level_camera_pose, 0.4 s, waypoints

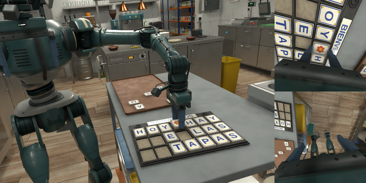R -292 102 523, 0 100 0, -83 0 -56, 110. L 115 372 638, 0 100 0, -19 0 98, 51. Base. Camera 404, -3 36 93, 100 9 0
R427526381500600500417500444110 L529593409500600500481500598051 B500500500

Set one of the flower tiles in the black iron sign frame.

L529595409500600500481500598041
